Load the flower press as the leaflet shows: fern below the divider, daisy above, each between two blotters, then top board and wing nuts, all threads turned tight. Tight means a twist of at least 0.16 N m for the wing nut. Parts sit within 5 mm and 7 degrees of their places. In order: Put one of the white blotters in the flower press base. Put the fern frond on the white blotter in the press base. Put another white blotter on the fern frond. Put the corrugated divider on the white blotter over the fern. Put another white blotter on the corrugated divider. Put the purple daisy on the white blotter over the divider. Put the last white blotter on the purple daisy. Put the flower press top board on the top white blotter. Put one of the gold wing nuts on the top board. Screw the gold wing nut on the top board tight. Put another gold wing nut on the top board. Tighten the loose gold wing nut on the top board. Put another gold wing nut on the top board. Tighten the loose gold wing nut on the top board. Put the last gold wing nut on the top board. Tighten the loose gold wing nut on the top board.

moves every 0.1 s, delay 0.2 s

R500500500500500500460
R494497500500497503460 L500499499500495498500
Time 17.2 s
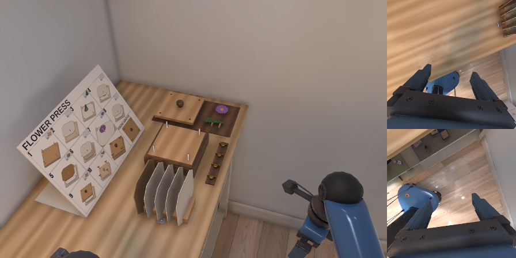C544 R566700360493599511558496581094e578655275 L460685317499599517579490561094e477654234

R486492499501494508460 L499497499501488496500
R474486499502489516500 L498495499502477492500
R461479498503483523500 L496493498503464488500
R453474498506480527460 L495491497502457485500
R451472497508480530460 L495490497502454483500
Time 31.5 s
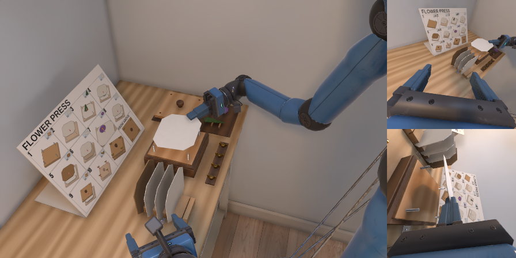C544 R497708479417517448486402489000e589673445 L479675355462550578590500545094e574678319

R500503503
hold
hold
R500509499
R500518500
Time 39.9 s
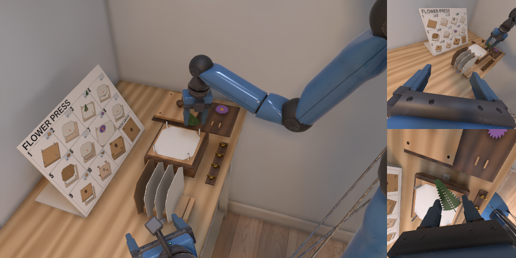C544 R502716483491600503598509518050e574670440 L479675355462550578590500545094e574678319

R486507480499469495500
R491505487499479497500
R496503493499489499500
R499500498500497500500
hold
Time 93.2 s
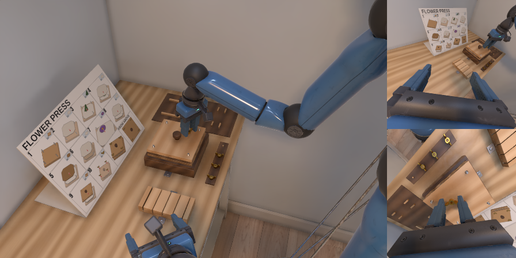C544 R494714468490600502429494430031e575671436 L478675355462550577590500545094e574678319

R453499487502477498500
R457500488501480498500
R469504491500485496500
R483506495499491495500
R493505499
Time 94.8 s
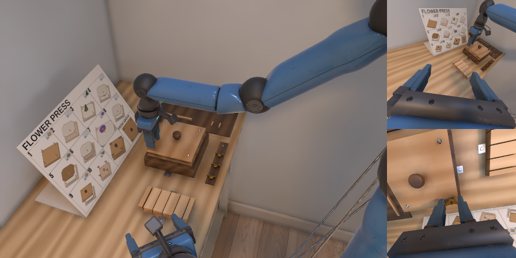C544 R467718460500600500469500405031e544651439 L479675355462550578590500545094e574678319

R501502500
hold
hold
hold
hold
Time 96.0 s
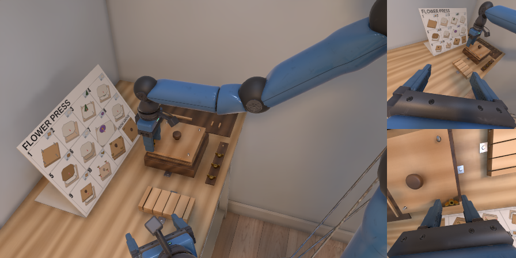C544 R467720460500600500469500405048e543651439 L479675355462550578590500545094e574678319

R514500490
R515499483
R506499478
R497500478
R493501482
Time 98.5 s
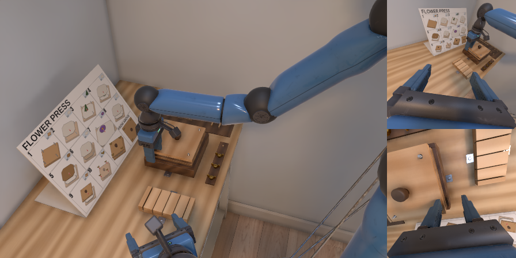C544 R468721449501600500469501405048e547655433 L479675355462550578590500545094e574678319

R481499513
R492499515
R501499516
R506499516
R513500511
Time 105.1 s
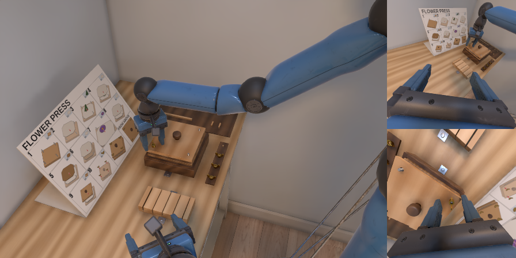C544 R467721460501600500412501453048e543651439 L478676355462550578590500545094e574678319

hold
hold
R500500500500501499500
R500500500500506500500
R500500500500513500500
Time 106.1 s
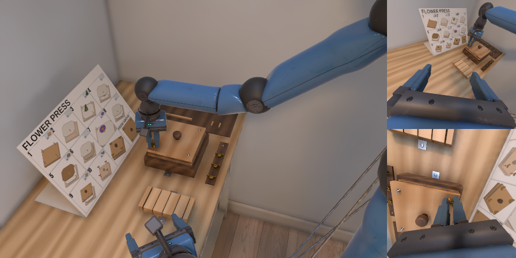C544 R468721460500600500400500492014e544651439 L479675355462550578590500545094e574678319

R501500500500539500500
R501499500500536500500
R501499500500533500500
R501499500500526500500
R501499500500518500500
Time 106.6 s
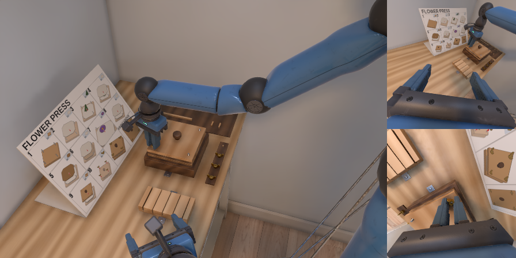C544 R467721460500600500423500564016e544651439 L478675355462550578590500545094e574678319

R501499500500509500500
hold
R501499500500502499500
hold
hold
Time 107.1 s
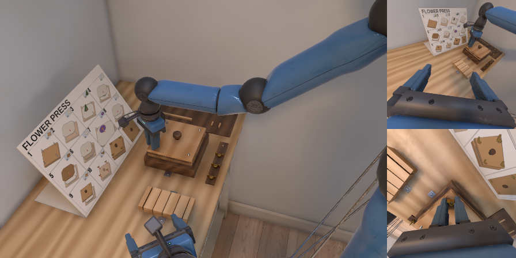C544 R467721460499600500438500578019e544651439 L478675355462550578590500545094e574678319

R502499500500502500527
hold
hold
hold
hold
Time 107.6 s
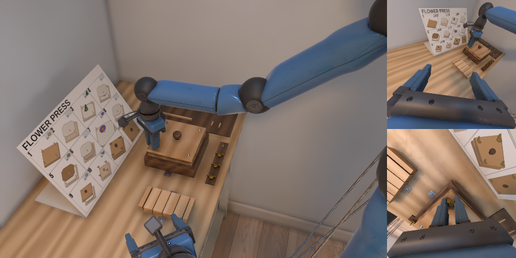C544 R467721460500600500439500579026e544651439 L478675355462550578590500545094e574678319

R500500500500500500500
R499499500
R499490500
R503482500500499500500
R519483502501494501500
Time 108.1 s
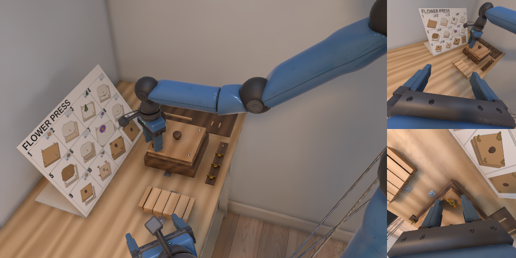C544 R468720460500600500439500579046e544651439 L479675355462550578590500545094e574678319

R537488503502489503500
R549494504502486503500
R552498504502485503500
R553500504503484503500
R552501504503484503500
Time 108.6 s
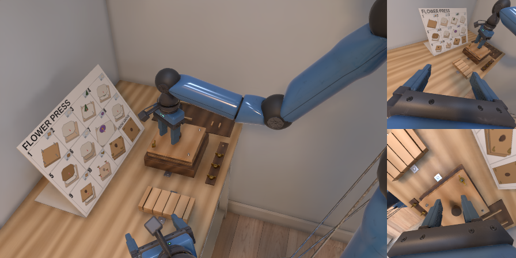C544 R481713461496600502429496570046e559663436 L478675355462550578590500544094e574678319

R552501504502484503500
R552501504502484502500
R552504504502485501500
R548511504501486500500
R533527503499490495500
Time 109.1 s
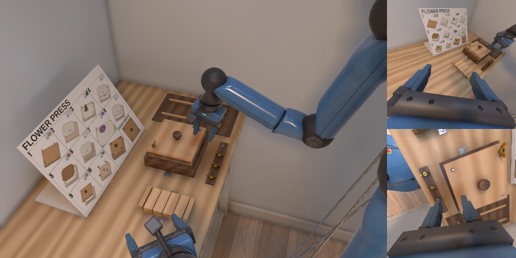C544 R512713464488599504411488543046e587675430 L478675355462550578590500544094e574678319

R516539501498495491500
R505536501498498491500
R501525500498499494500
R500512500499500497500
hold
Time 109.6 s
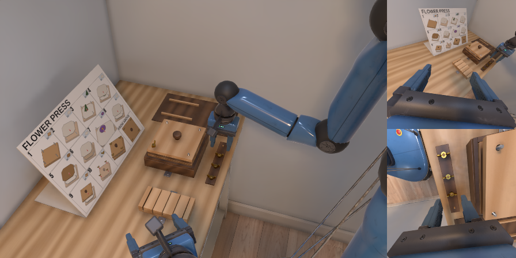C544 R525728465497600501405497531046e596677427 L479675355462550578590500545094e574678319

hold
hold
R500509500
R499517500
R499519499500501500500
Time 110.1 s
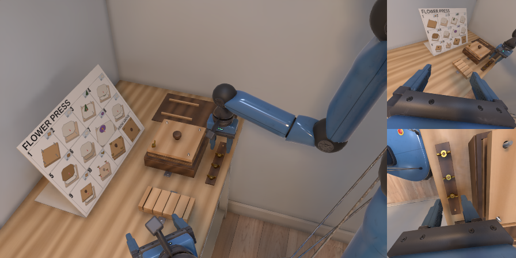C544 R525731465500600500405500531046e595677427 L479675355462550578590500545094e574678319

R499517499
R500510500
R501503500
hold
R500500500500500500480
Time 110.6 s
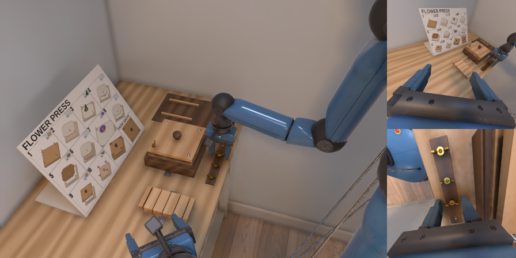C544 R524739465500600500405500532046e595677427 L479675355462550578590500545094e574678319

hold
hold
R500499500
hold
hold
hold
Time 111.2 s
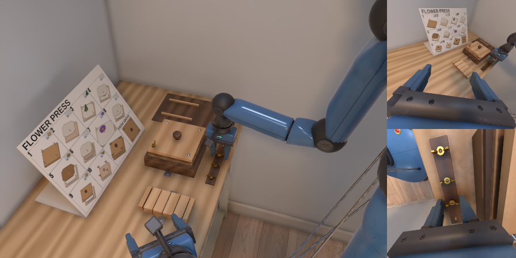C544 R524739465500600500405500532032e595677427 L479675355462550578590500545094e574678319

hold
R501492500500499500500
R500481500501495501500
R499469500502485504500
R498460501504474506500
R496456502505466507500
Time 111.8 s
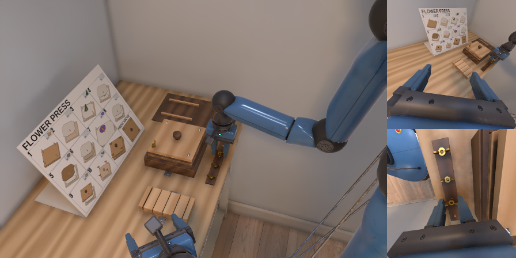C544 R524735465499600501404499529031e595677427 L478675355462550578590500545094e574678319

R493458505505462506500
R487472511504459502500
R480486517503457498500
R475495521503456496500
R474498523503457495500
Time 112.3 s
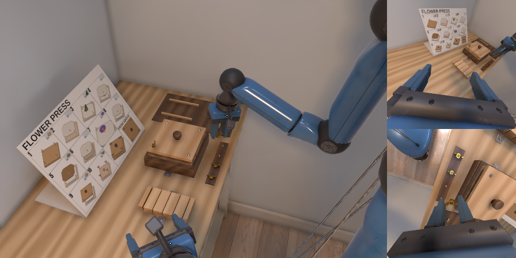C544 R521715467487599504407489466031e596677427 L479675355462550578590500545094e574678319

R476499522503459495500
R480500518503464496500
R487503512501475495500
R493506506499487494500
R497505502499495496500
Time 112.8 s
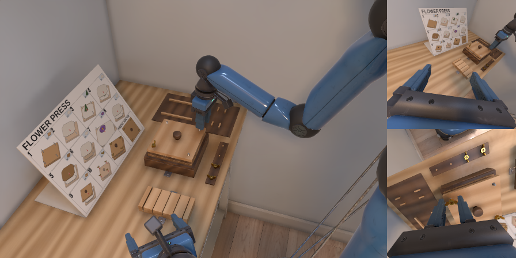C544 R508714479494600501457498410031e578672438 L478675355462550577590500545094e574678319

hold
hold
hold
R502503500
R503507500
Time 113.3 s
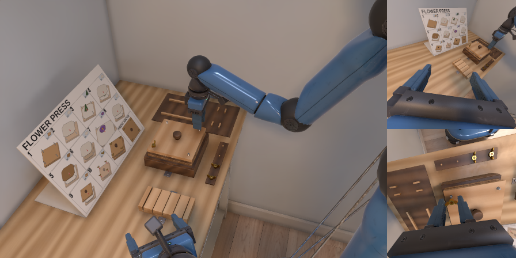C544 R506716480500600500469500405031e574670440 L479675355462550578590500545094e574678319

R503508500
R501506500
R500504500
R500503499
R500502499
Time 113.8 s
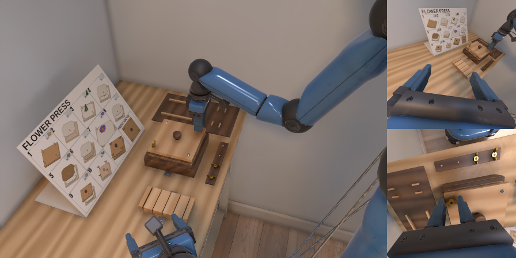C544 R507719480500600499468500405031e575670440 L479675355462550578590500545094e574678319

hold
hold
hold
R501500500500500500517
hold
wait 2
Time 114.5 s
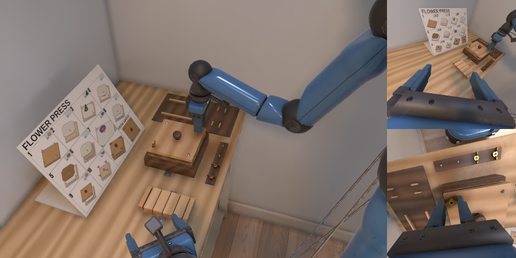C544 R507720480500600500468500405031e575670440 L479675355462550578590500545094e574678319

R500500500
hold
R494500504
R486500510
R486500516
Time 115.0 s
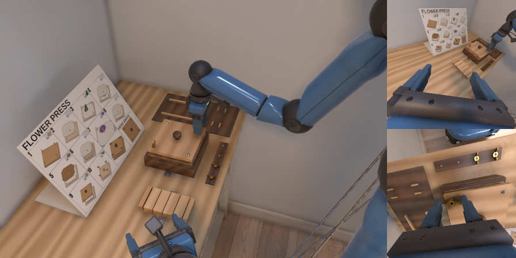C544 R507720480500600500468500405048e575670440 L479675355462550578590500545094e574678319

R494500522
R503500522
R507499518
R512499510
R520499502
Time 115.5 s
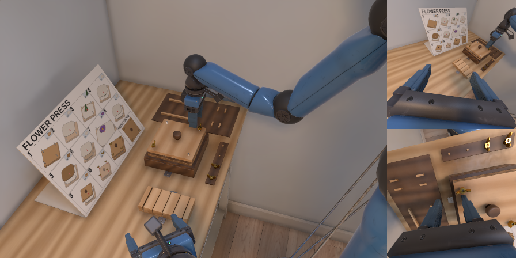C544 R503720490500600499468500405048e570667445 L478675355462550578590500545094e574678319

R524500495
R525500490
R520500487500499500500
R509500485
R500500484
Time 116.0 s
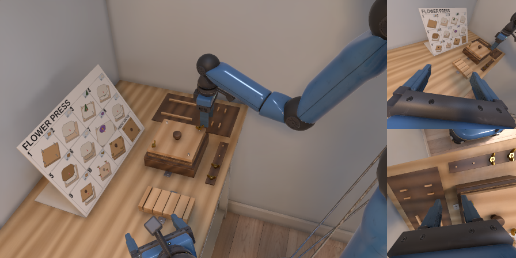C544 R513720490500600500468500405048e577670443 L478675355462550578590500545094e574678319

R494500485
R488501489
R480500496
R475499504
R474499510
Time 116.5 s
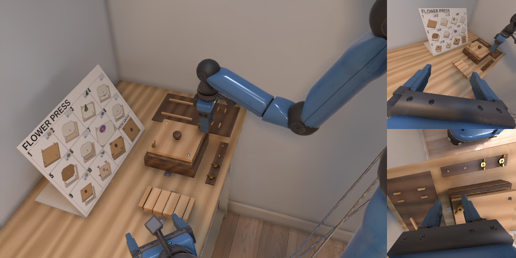C544 R512720482500600500469500405048e579672439 L479675355462550578590500545094e574678319

R480500514
R492500515
R501499515
R507499515
R513499511
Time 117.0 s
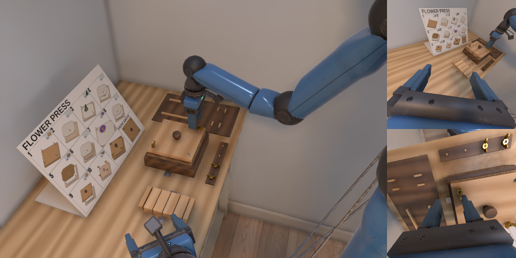C544 R503721488500600499469499405048e570667445 L478676355462550578589500545094e574678319

R520500504
R525501496
R526501491
R520500487
R509499485
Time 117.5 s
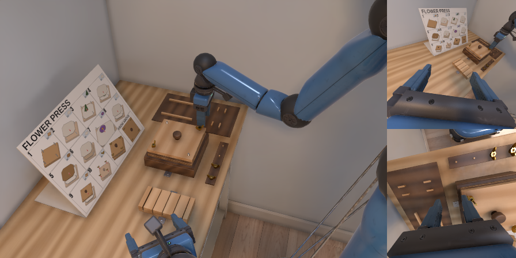C544 R512721491499600500469500405048e575669444 L478675355462550578590500545094e574678319

R499500484
R494501485
R488501489
R480500496
R476499504
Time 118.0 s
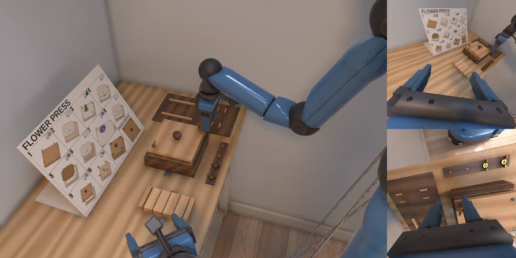C544 R514721483500600500469500405048e580672439 L479675355462550578590500545094e574678319

R474499509
R480499513
R492500515
R501500516
R506499515
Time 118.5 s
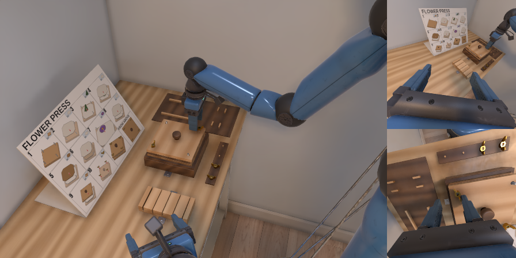C544 R503721486500600500469500405048e571668443 L478675355462550577589500545094e574678319

R513499511
R520499504
R524500496
R526501491
R520500487
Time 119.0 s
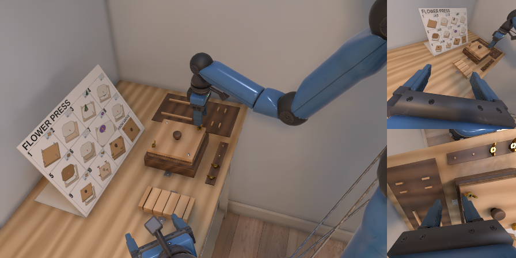C544 R507720491499600500469500405048e573668445 L478675355462550578590500545094e574678319

R509499485
R499500484
R494501485
R494501488
hold
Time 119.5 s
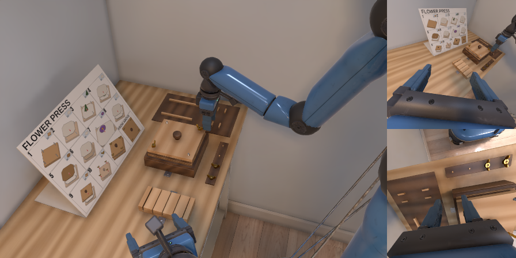C544 R515720485499600500469500405048e580672440 L479675355462550578590500545094e574678319

R499499498500500500500
hold
hold
R489500502
R478500504
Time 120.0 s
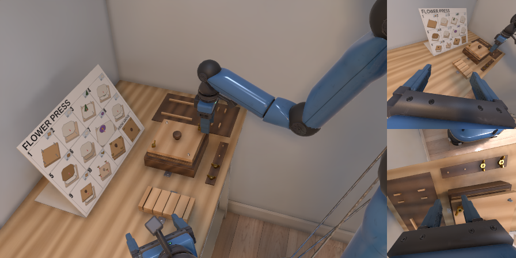C544 R514721482500600500469500405048e580672438 L479675355462550578590500545094e574678319

R474500507
R476499511
R486500514
R497500516
R505499516
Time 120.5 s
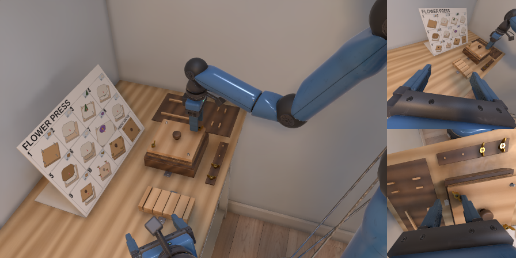C544 R503721486500600500469500405048e571668443 L478675355462550578589500545094e574678319

R509499514
R516499507
R523500499
R526501493
R525501489
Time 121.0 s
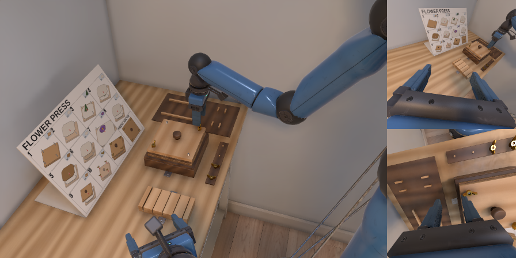C544 R506721492500600500469500405048e572667446 L479675355462550578590500545094e574678319

R514500486
R503500484
R496500484
R492500486
R484500492
